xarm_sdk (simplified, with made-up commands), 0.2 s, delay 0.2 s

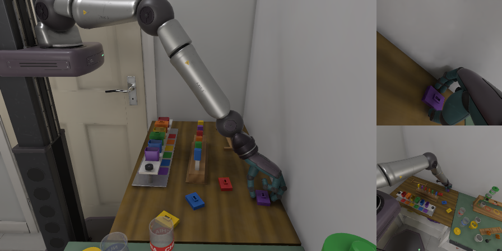R 687 -303 19, -4 -24 -97, 98 -17 0, 42, tips 15 18 124, 24 76 126, 7 75 125, -10 40 66, -21 39 60. Camera 438 -843 493, 4 91 -42, 100 -4 1
arm.set_servo_cartesian([686.8, -302.9, 18.6, 179.9, 14.0, 79.9])
arm.set_gripper_position(375)
arm.move_thumb(15.0, 18.0, 124.3)
arm.move_index(23.8, 75.9, 125.7)
arm.move_middle(6.6, 74.9, 125.4)
arm.move_ring(-10.0, 40.3, 66.0)
arm.move_little(-21.4, 38.9, 59.7)

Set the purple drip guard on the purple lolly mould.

arm.set_servo_cartesian([687.4, -301.9, 14.3, 180.0, 13.9, 80.0])
arm.set_gripper_position(167)
arm.move_thumb(15.0, 24.6, 124.3)
arm.move_index(23.6, 67.5, 125.8)
arm.move_middle(6.5, 67.4, 125.4)
arm.move_ring(-9.9, 40.3, 65.8)
arm.move_little(-20.9, 39.0, 59.3)
